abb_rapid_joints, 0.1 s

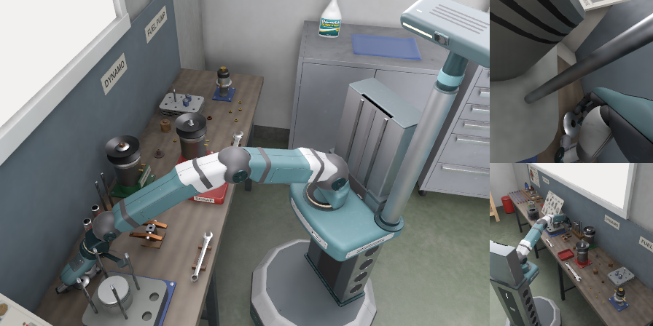R joints 4 60 52 28 -23, 833 -58 -3, 6 -24 -97, 97 23 0, 28, tips 16 17 107, 16 76 107, 6 43 74. Torso joints 483. Base. Camera 667 636 986, -32 -65 -68, -90 44 1
MoveAbsJ [4.4,60.3,51.9,28.3,-22.6], vmax, fine, tool0;
g_MoveTo 27.7;
Set_thumb [15.9,17.2,106.9];
Set_index [16.2,76.2,107.3];
Set_middle [6.3,43.5,74.3];
Set_torso [482.9];
Set_base [0.0,0.0,0.0];

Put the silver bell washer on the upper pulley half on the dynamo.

MoveAbsJ [4.4,60.5,51.9,28.3,-22.6], vmax, fine, tool0;
g_MoveTo 21.9;
Set_thumb [16.8,21.5,105.9];
Set_index [17.1,71.7,107.7];
Set_middle [5.5,43.2,74.3];
